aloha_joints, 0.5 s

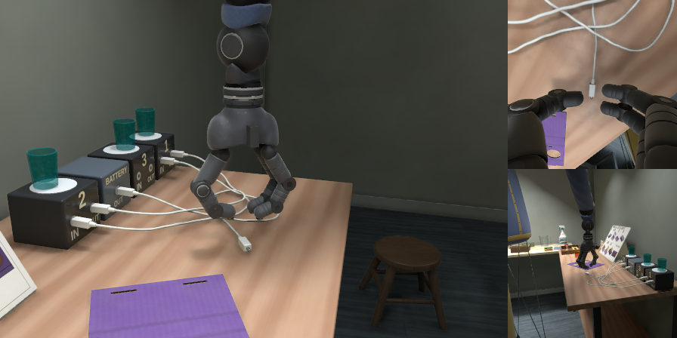R joints 102 -7 -122 107 -52 4 -47, 530 214 52, -5 3 -100, -38 -93 -1, 26, tips 0 -25 158, 15 23 160, -15 24 160. Torso joints 759. Camera 11 694 365, 68 -66 -31, -69 -72 2
[1.773, -0.114, -2.134, 1.864, -0.911, 0.071, -0.821, 0.17, 0.000, -0.025, 0.158, 0.015, 0.023, 0.160, -0.015, 0.024, 0.160, 0.759]

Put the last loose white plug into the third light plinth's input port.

[1.714, -0.134, -2.176, 1.818, -0.897, 0.037, -0.856, 0.10, 0.000, -0.020, 0.159, 0.015, 0.019, 0.159, -0.015, 0.019, 0.159, 0.759]
